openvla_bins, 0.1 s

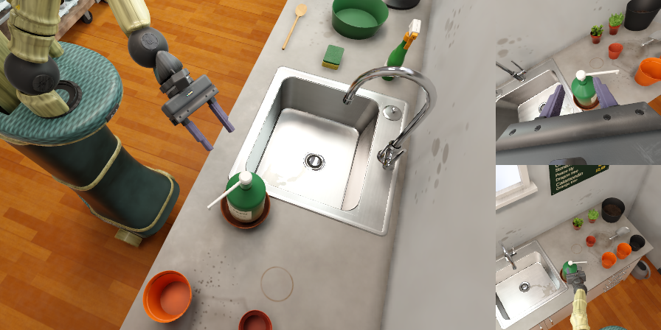R -64 -63 644, 59 76 28, -68 65 -33, 55. Camera 862, 0 -45 -89

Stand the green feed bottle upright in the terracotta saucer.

128 128 128 128 128 128 127
